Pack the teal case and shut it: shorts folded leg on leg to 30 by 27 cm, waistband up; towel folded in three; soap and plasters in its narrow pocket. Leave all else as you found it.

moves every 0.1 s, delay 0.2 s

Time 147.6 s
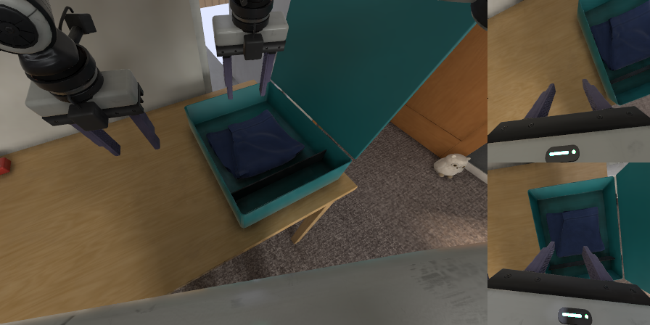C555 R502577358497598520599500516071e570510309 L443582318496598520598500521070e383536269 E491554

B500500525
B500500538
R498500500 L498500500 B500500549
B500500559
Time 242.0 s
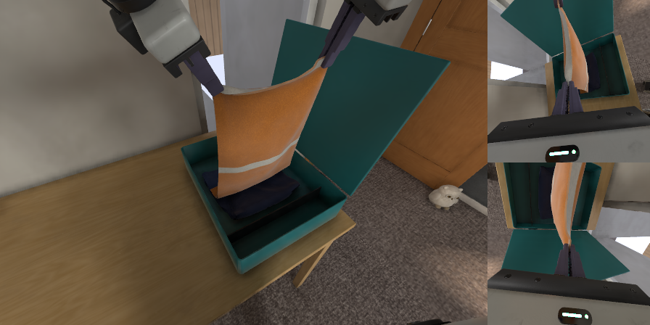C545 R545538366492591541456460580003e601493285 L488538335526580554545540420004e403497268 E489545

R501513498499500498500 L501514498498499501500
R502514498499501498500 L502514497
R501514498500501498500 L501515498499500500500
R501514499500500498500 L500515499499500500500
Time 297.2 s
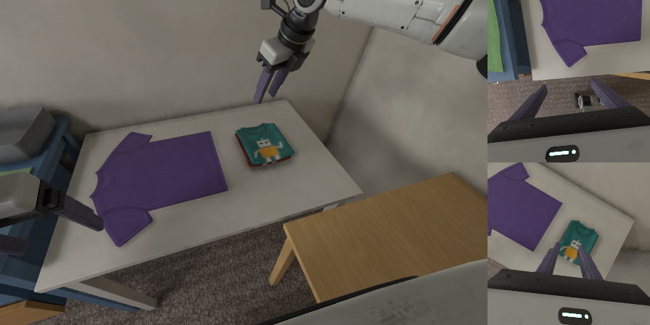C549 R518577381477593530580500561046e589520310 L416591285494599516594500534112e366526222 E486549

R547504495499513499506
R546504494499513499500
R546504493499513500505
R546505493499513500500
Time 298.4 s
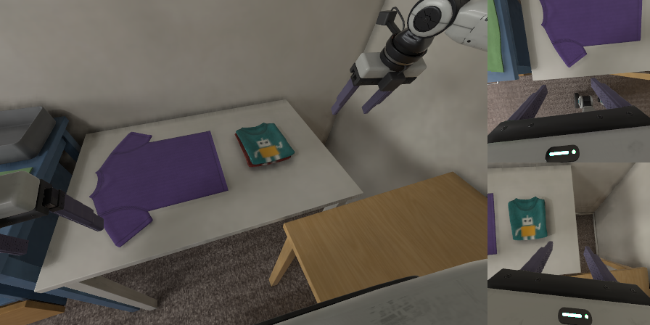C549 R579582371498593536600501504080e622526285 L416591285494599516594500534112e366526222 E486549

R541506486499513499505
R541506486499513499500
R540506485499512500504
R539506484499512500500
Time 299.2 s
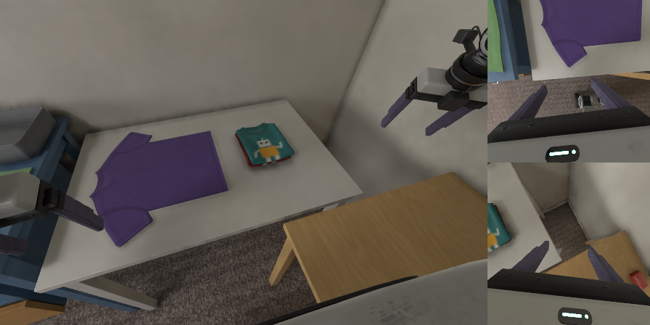C549 R615588357511594531594501466099e633533266 L416591285494599516594500534112e366526222 E486549

R539508476499512501503
R538508475499511501500e504511476
R538509474499511500504e503512477
R537509474499512500500e502511479
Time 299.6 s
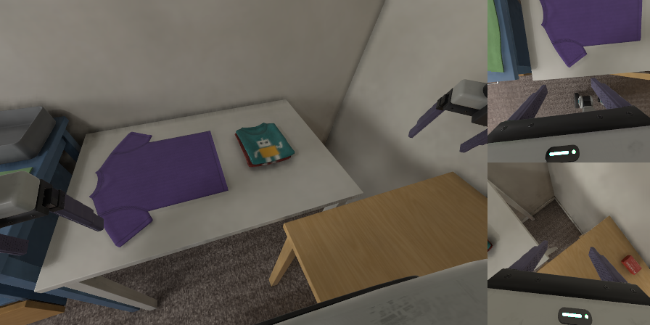C549 R633591347515595528586501450106e636537255 L416591285494599516594500534112e366526222 E486549

R537509473499512500504
R536510472499511500500
R536511472499511500504
R535511472499512500500
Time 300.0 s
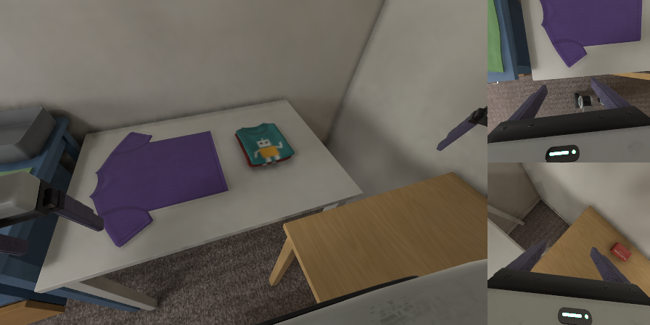C549 R649595335519595524576501435114e637542245 L416591285494599516594500534112e366526222 E486549

R533512472499512501504
R531512472499511501500e499506486
R531513472499511500500e498508486
R530515472499511500500e498506487
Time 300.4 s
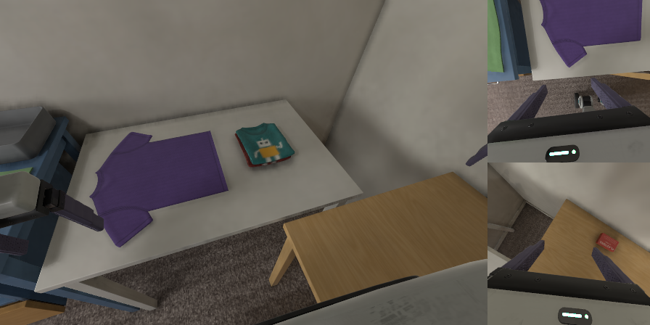C549 R665600322521596519563501423122e636544236 L416591285494599516594500534112e366526222 E486549

R528517472499511501500e498504488
R527519470499510501500e498505488
R527521471499510501500e498505490
R525523470499510501500e498505491
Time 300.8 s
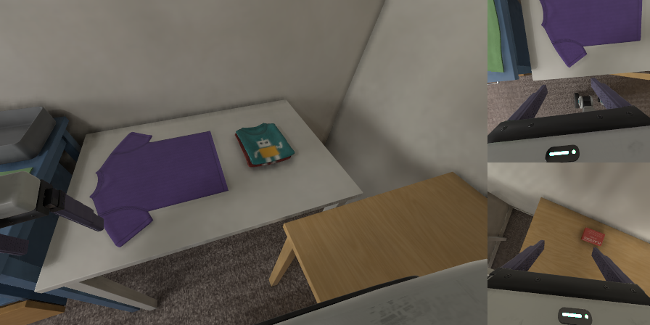C549 R678607309523596513549500413122e636547230 L416591285494599516594500534112e366526222 E486549

R523523471500510500500e498505491
R518518478500508500500e498505494
R511512485499505500500
R505506493
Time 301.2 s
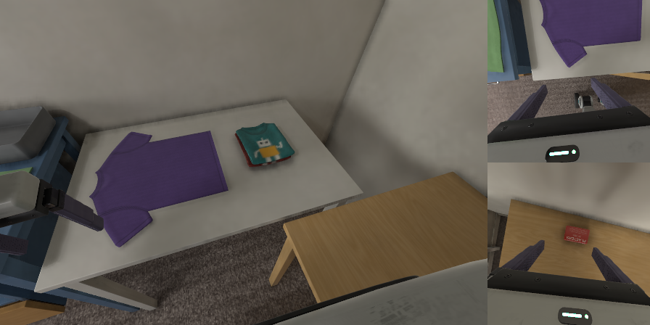C549 R689617296523597509536500407122e635549226 L416591285494598516594500534112e366526222 E486549

R502501498500501500500
hold
hold
R502507502
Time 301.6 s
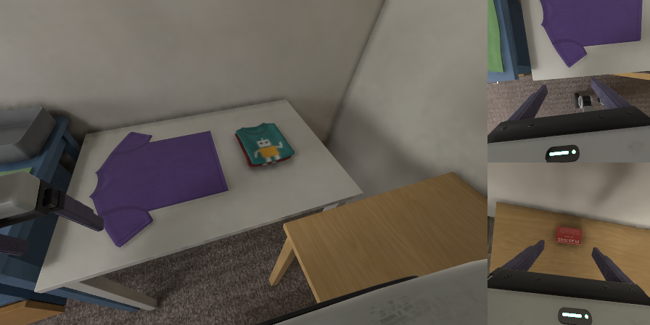C549 R692620292523597507531500405122e634550225 L416591285494599516594500534112e366526222 E486549

R505515502
R507521502
R509525502500499500500
R510526503
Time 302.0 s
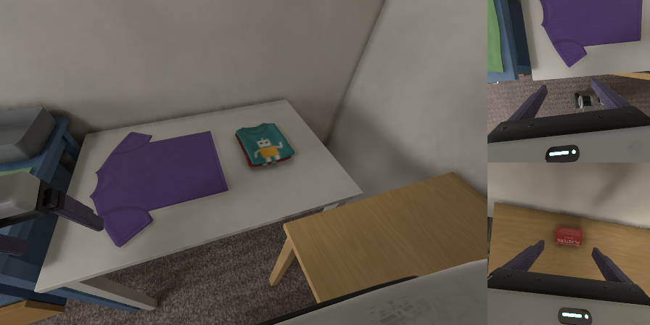C549 R693623293523597507531500405122e635550227 L416591285494599516594500534112e366526222 E486549

R509526503
R509526503
R509526503
R507519503
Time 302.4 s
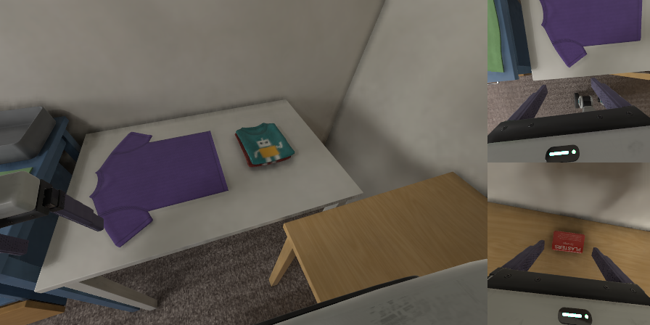C549 R697635294523597507531500405122e635552233 L416591285494599516594500534112e366526222 E486549

R505512502
R502506500
hold
hold
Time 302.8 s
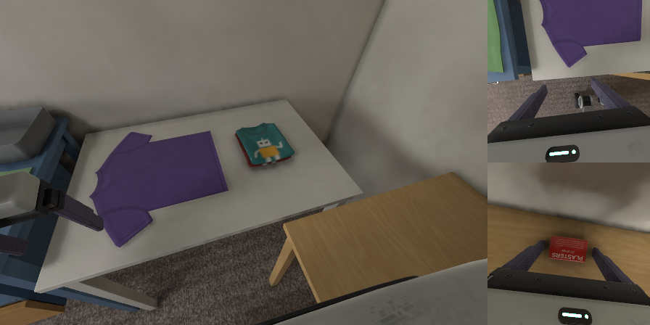C549 R701644295523597507532500405122e635554240 L416591285494599516594500534112e366526222 E486549

R500500500500500500460
R500500500500500500460
R500500500500500500460
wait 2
R500500500500500500460
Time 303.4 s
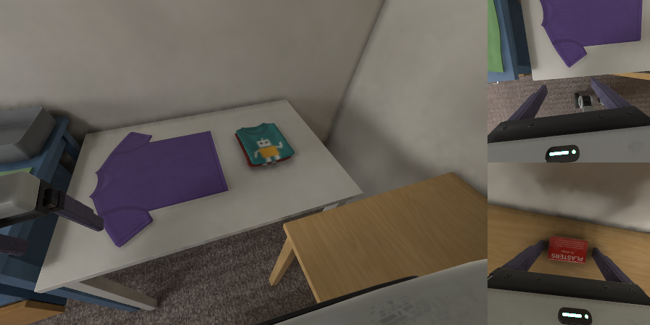C549 R701644295523597508532500405122e635554240 L416591285494599516594500534112e366526222 E486549

R500500500500500500490
R500500500500500500490
R500500500500500500490
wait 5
R499495500
R497491500
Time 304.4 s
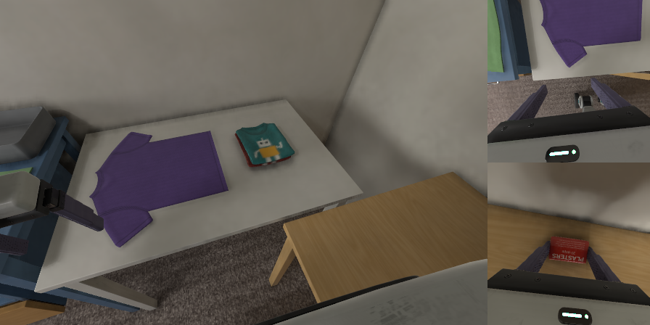C549 R701644295523597508532500405089e635554240 L416591285494599516594500534112e366526222 E486549

R496490499
R497491498
R499494499
hold
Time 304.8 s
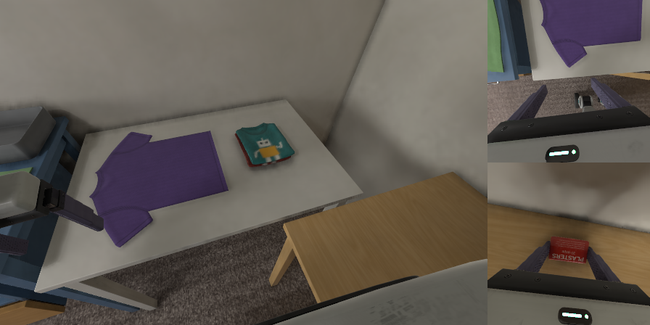C549 R700641294523597508532500405089e635553238 L416591285494599516594500534112e366526222 E486549

hold
hold
R494489501500499500500
R488477501500498500500
R482468502500497500500e499497480
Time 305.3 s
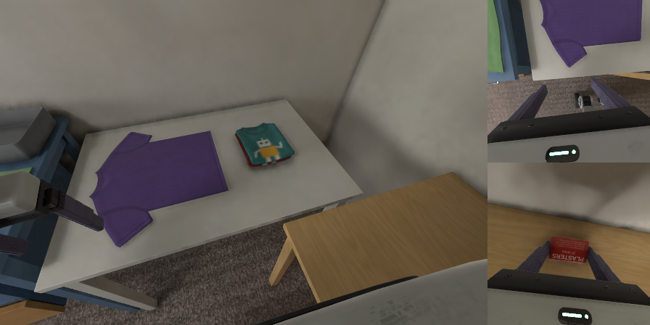C549 R699640294523597507532500405089e635553237 L416591285494599516594500534112e366526222 E486549

R478465504500497500500
R477469505500497500500
R475476507500496501500
R473483510500493501500
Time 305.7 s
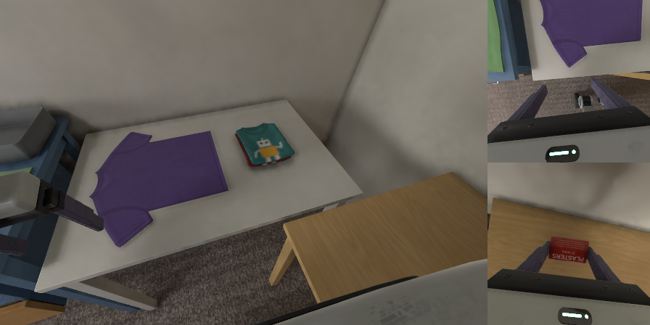C549 R692627296523597509535500406089e635551228 L416591285494599516594500534112e366526222 E486549

R472487513499491500500
R471488517500491500500
R470488521500491501500
R469489523500491501500e502499510
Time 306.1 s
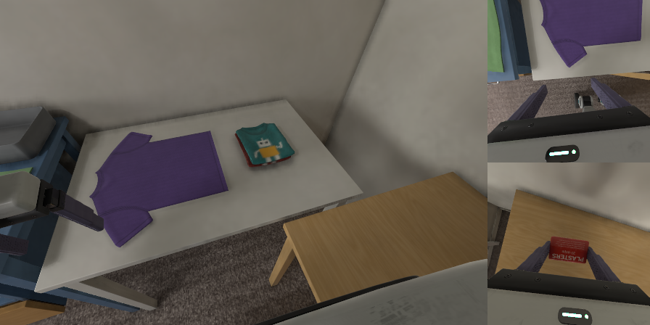C549 R681618300523597511544500410089e634549224 L416591285494599516594500534112e366526222 E486549

R467490525500491501500e502500512
R467491528500491500500e503497516
R466492530500491500500
R465492530500491501500
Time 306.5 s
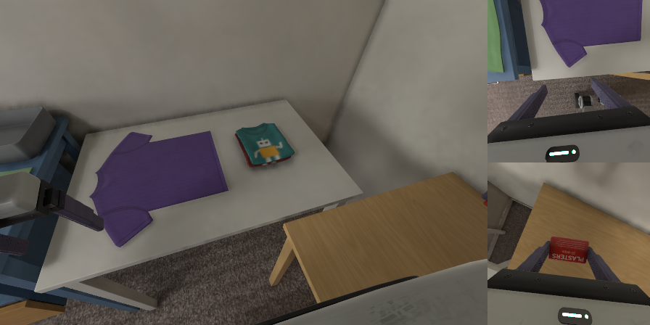C549 R667613310520597514556500417089e635548228 L416591285494599516594500534112e366526222 E486549

R465492531500491501500
R464493532500491500500
R464494532500491500500
R464494531500490500500
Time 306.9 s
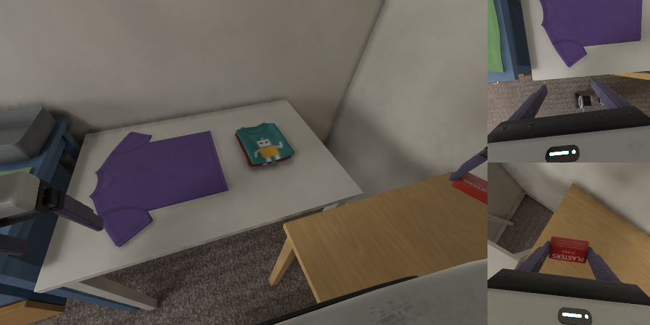C549 R651609324518597516567500426089e636544238 L416591285494599516594500534112e366526222 E486549

R463494531501490501500
R463494530501491501500
R463495528500491500500
R463496527500491500500
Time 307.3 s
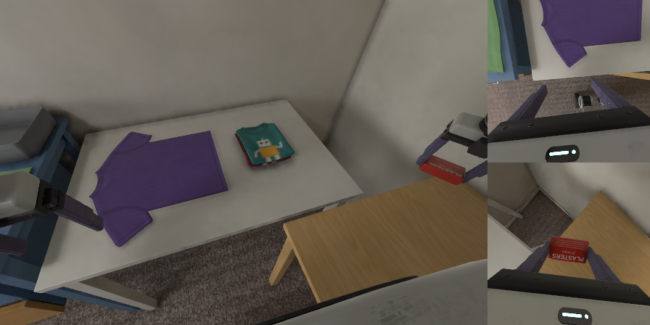C549 R635607338516597519577500437089e636539251 L416591285494599516594500534112e366526222 E486549

R462496525500491500500
R462496521500491500500
R463496518500491501500
R463497516501491501500e490489521 Le500501500
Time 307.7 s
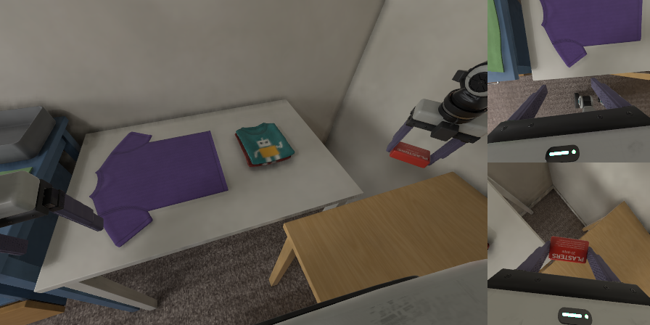C549 R618605350513597520585499448089e633535265 L416591285494599516594500534112e366526222 E486549

R463497514501491500500
R463496512500491500500
R462498511500491501500
R462498511500491501500
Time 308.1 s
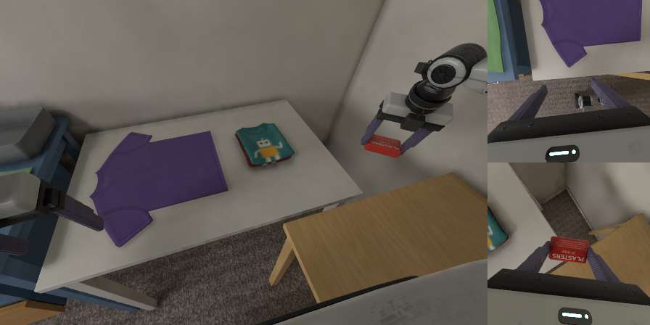C549 R602604357510597523592500460089e628531275 L416591285494598516594500534112e366527222 E486549

R461498510500492500500
R460498509500492500500
R459497509500491500500e482492521
R459497509500491501500e481491520
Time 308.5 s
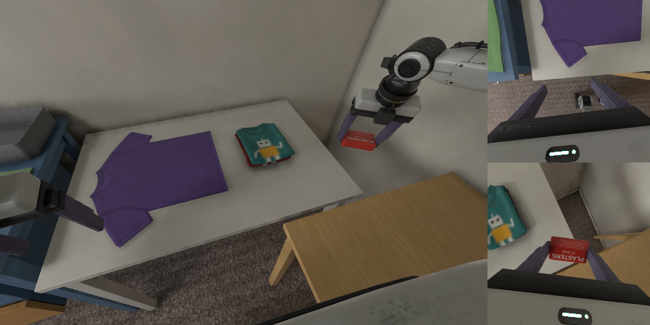C549 R585603362507597523596500473089e622528285 L416591285494599516594500534112e366527222 E486549

R458497508501491501500
R458498507501491500500
R458498506500492500500
R457498506500492500500
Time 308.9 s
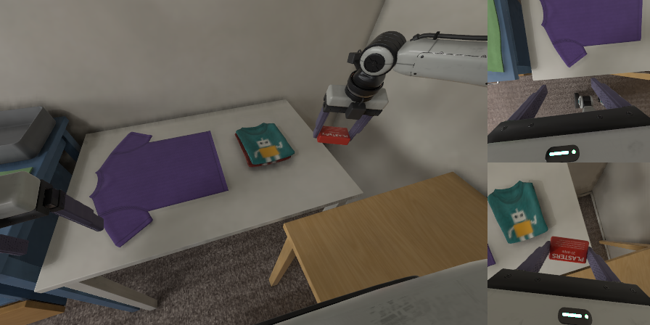C549 R566602366503597524599500486089e613525294 L416591285494599516594500534112e366527222 E486549

R456498505500491500500e474495518
R456499504500491501500e473495517
R456499503500491501500e473496515
R456499502500491500500
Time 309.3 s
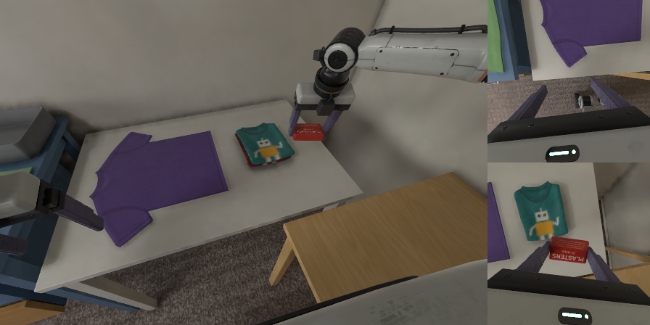C549 R547601369501597524600499499089e602523303 L416591285494598516594500534112e366527222 E486549

R455498501501491500500
R454498500501492501500
R455499499500492500500
R454500498500491500500
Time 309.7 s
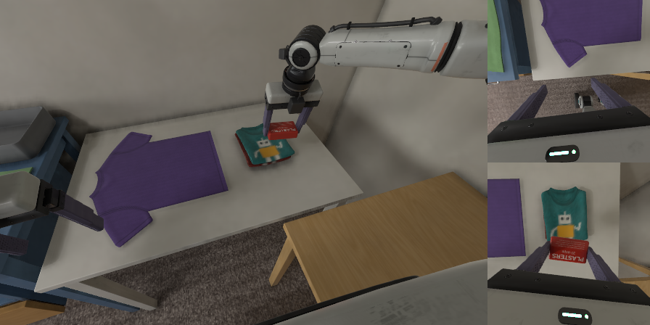C549 R527600370497597524599500513089e589522310 L416591285494599516594500534112e366527222 E486549

R456500498501492500500e468498507
R466499498501494501500
R478499498500495501500
R489500498
